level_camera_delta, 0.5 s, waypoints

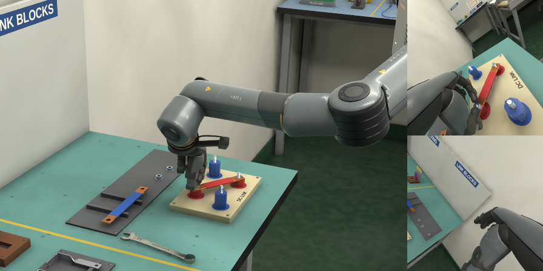R 102 266 1653, 0 100 0, -100 0 9, 96, tips 17 -13 122, 29 106 124, 6 107 125, -18 107 121. L -6 680 1326, 0 100 1, -14 1 -99, 1, tips 17 -33 108, 25 -57 109, 6 -44 72, -13 -40 64. Camera 719, 1 39 92, 100 -2 0

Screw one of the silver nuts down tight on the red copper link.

R500500500500500500500 L501504501499549500499t500494498i499506497m500500499r500499499
